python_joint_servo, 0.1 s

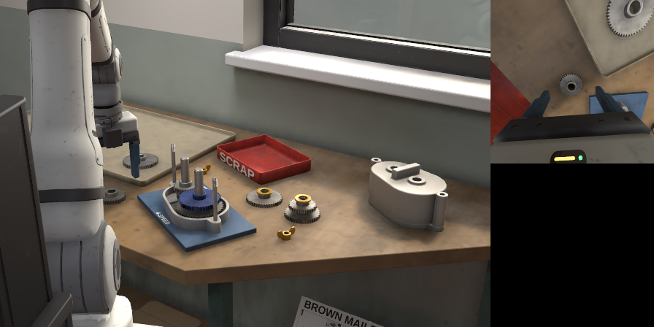R joints -16 18 116 0 46 -24, 495 122 50, 1 0 -100, 65 -76 1, 89. Torso joints 342. Camera -571 -336 573, 90 16 -40, 18 -98 0
arm.servo_j([-0.275, 0.308, 2.028, -0.005, 0.801, -0.425])
arm.gripper.move(0.089)
torso.move(0.342)

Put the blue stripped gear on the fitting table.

arm.servo_j([-0.244, 0.221, 2.000, -0.004, 0.915, -0.456])
